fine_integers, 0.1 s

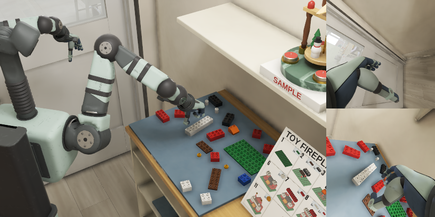R 339 -496 110, 1 0 -100, 88 -47 1, 31, tips 13 9 93, 13 69 93, 5 37 63, -8 34 56. L 516 59 235, 0 0 -100, -100 0 0, 81, tips 13 10 103, 18 -89 104, 3 -89 105, -11 -90 102. Base. Camera -806 -761 1063, 75 25 -61, 28 -96 -5
33938,-49577,10990,26882,16128,117,3149,1315,895,9278,1306,6935,9344,500,3672,6263,-831,3373,5565,51585,5856,23450,22211,-22217,-37,8060,1260,1028,10332,1776,-8899,10427,337,-8948,10526,-1057,-9014,10209,0,0,0

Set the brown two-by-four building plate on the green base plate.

31264,-53484,8378,28074,13973,102,2574,1315,995,9078,1306,6835,9144,500,3672,6163,-831,3373,5465,51585,5860,23445,22217,-22215,-26,8060,1259,1028,10332,1776,-8899,10427,337,-8948,10526,-1057,-9014,10209,3,-1,3
